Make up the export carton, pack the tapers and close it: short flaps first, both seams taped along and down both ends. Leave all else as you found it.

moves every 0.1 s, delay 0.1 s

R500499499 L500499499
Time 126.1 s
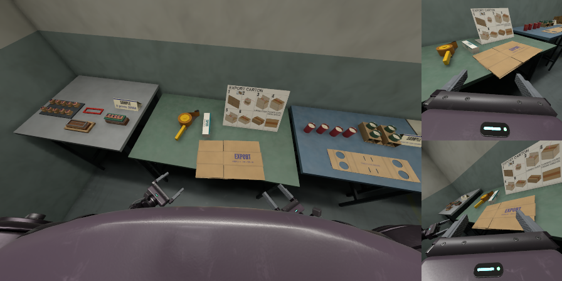C558 R568672292452514587583540539110e618589216 L451694307562527574574512433110e385604236

R498499504499500501500 L499497502499500499500
R494499511497499502500 L499494505496501498500
R489497522494497504500 L498487512492501496500
R485496534490496505500 L497480519488501495500
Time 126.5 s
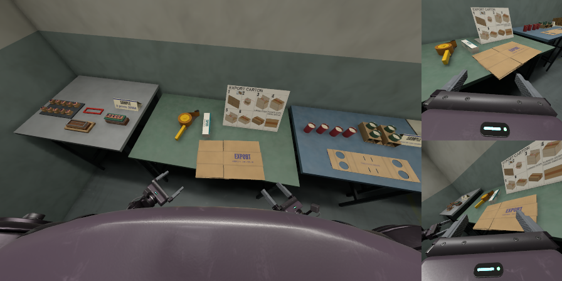C558 R566672295451515586581544539110e618589218 L451692309563529572573507432110e384602238

R481494543487495504500 L496475525485502496500
R478492546485494502500 L495472528483502497500
R479489546484493499500 L494470530482500500500
R482486545484493494500 L494467532482498503500
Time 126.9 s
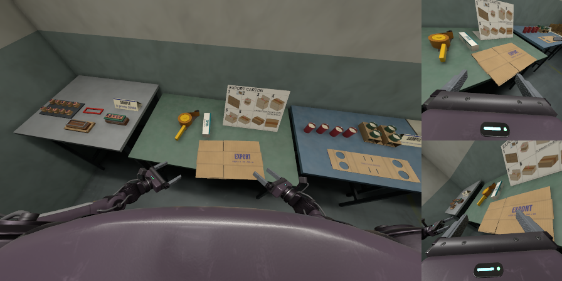C558 R559670312444527579576554535110e622585226 L449682319566539564572489432110e376590243

R487483542485494488500 L493465533483495507500
R492481540486494484500 L491465535484493510500
R500479539488496479500 L490464536486490512500
R508476537491499474500 L490464537489487514500
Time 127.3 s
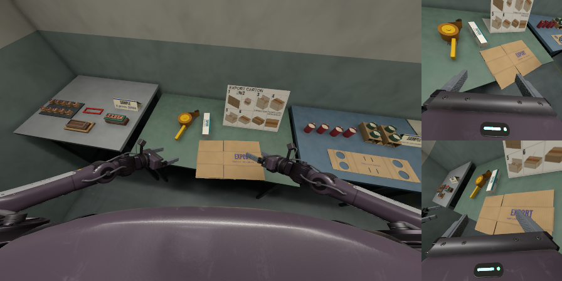C558 R553661334446556563583547530110e625580237 L446665337555564555580479444110e371577249

R514474534494501472500 L489465536493485515500
R518474531497503473500 L489467533497484515500
R517477524499503477500 L491473525499487513500
R513482515500502484500 L493481517500491509500
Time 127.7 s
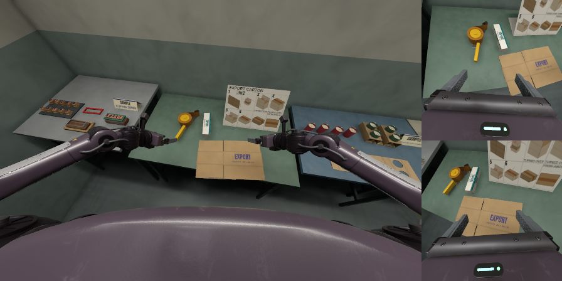C558 R558651348471575559595516526110e623582247 L441652351529577557593492463110e372577256

R508490508500502491500 L496489509500495504500
L499496502500498502500
R501499498500500499500
hold
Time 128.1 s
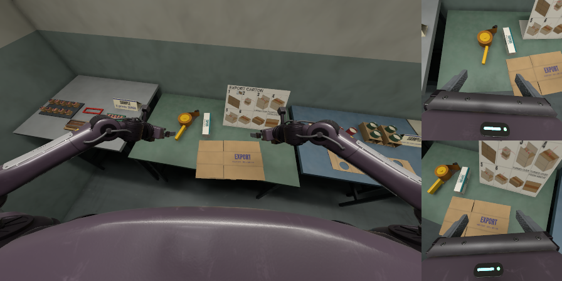C558 R562646353486579560597500523110e621584252 L440646356517579559596500472110e374579260

hold
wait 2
R499500498 L500500498
hold
R500500498
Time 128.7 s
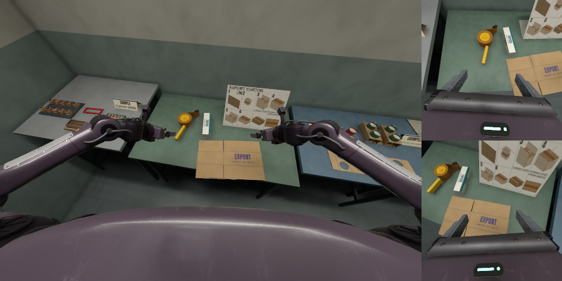C558 R562647352486579560597500524110e621584252 L440647356517579559596500472110e374579260

hold
hold
hold
Le499493505
Le498487508
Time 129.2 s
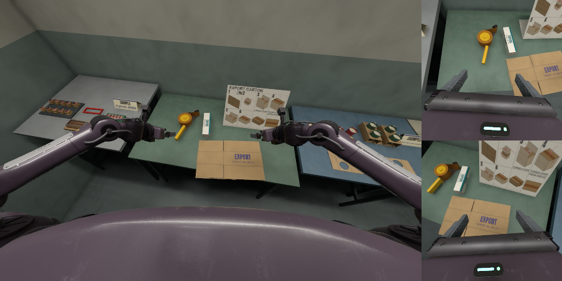C558 R562647352486579560597500524110e621584252 L440647356517579559596500471110e374579260

Le498487508
Le499488508
Le499487508
Le500490507
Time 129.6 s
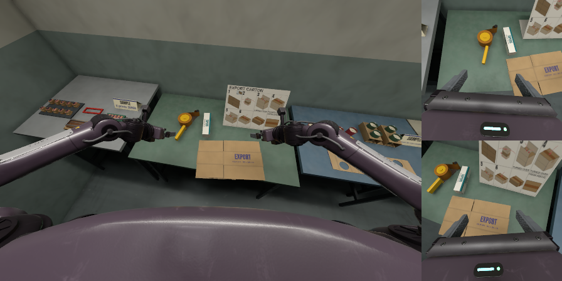C558 R562647352486579560597500524110e621584252 L440647356517579559596500472110e373573263

Le500490507
Le500488508
Le501489508
Le501490507
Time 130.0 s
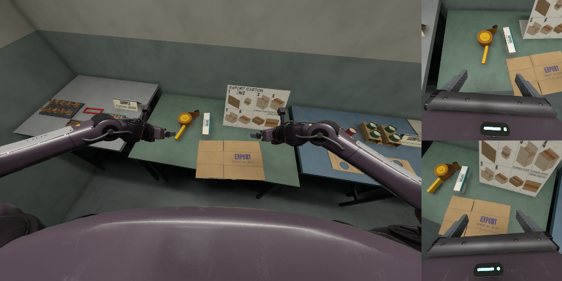C558 R562647352486579560597500524110e621584252 L440647356517579559596500471110e373567266

Le501488508
hold
Le501495505
hold
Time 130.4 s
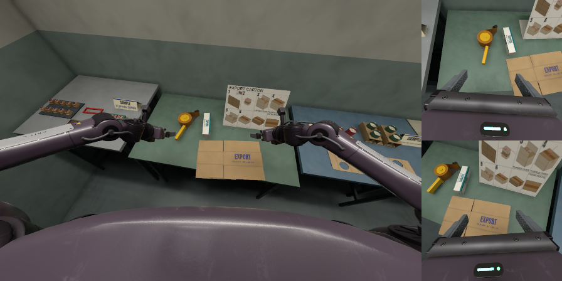C558 R562647352486579560597500524110e621584252 L440647356517579559596500471110e373563268

hold
hold
R500499499
Re502493505
Re504485508
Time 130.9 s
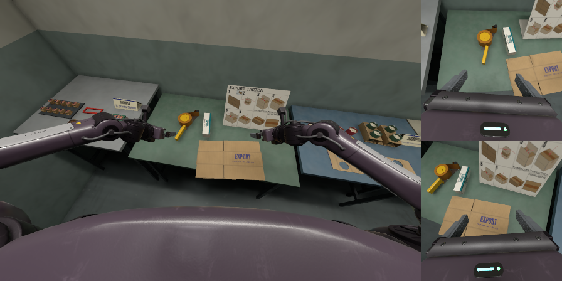C558 R562647352486579560597500524110e621584252 L440647356517579559596500471110e373562268

Re504484509
Re503486509
Re502487508
Re501488508
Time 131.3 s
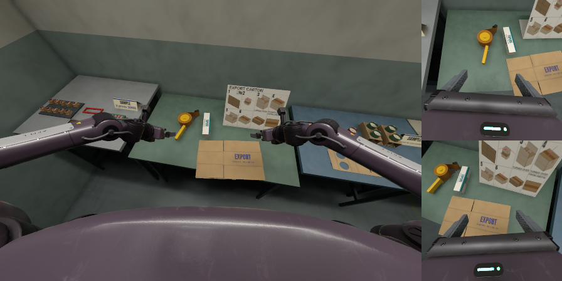C558 R562647352486579560597500524110e623577255 L440647356517579559596500471110e373562268

Re501488508
Re501488508
Re500489508
Re500489508
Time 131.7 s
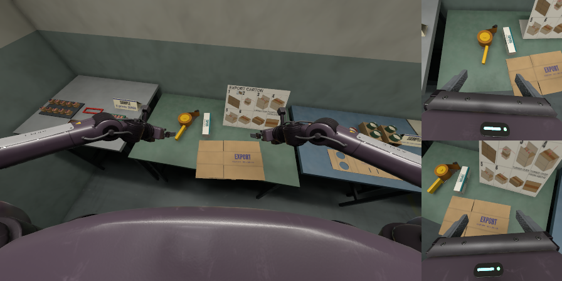C558 R562647352486579560597500524110e624571258 L440647356517579559596500471110e373562268

Re500488508
Re499489508
Re499489508
Re499489508
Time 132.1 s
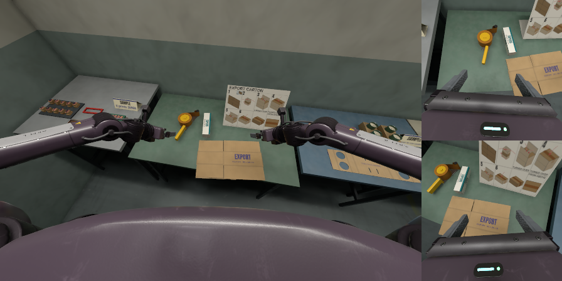C558 R562647352486579560597500524110e624566260 L440647356517579559596500471110e373562268

hold
hold
hold
hold
B499499500
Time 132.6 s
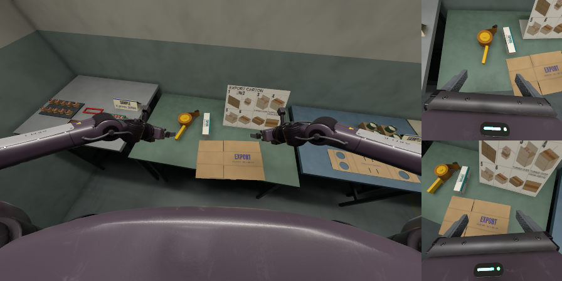C558 R562647352486579560597500524110e624563262 L440647356517579559596500471110e373562268

B497493500
B494483499
B489473498
L506497497500500500500 B485465498
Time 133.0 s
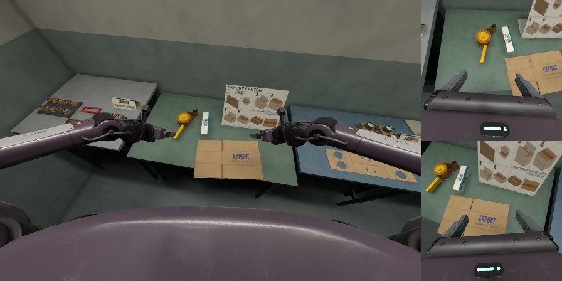C559 R563647352486579560597499524110e625563262 L441647355518579559596500471110e374562268

B482458498
B480451497
B478447497
B477444497
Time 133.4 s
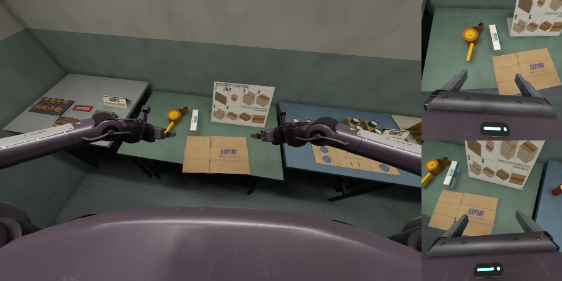C558 R563647352486579560597500524110e622563263 L440647355518579559596500471110e371562269

B476442497
B476442497
B477444497
B478447497
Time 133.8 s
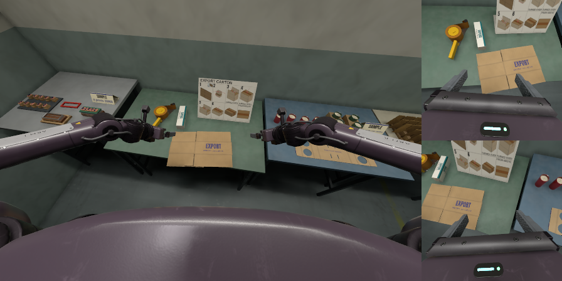C558 R562647352486579560597500524110e624563262 L440647355518579559596500471110e373562268

B480451497
B483457497
B486465498
B489473499
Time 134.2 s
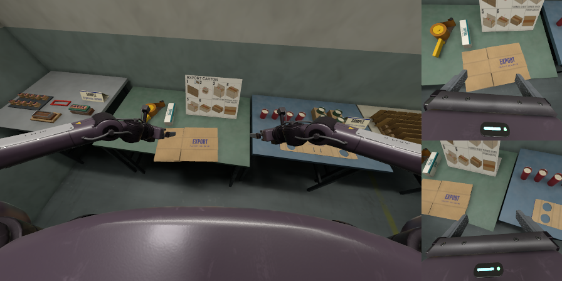C558 R562647353485579560597500524110e621563264 L439647356517579559596500471110e370562270

B492482499
B496492499
hold
hold
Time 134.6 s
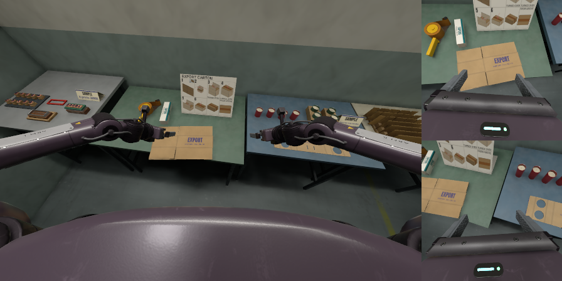C558 R561647353485579560597500524110e622563263 L439647356517579559596500471110e372562269

hold
hold
hold
hold
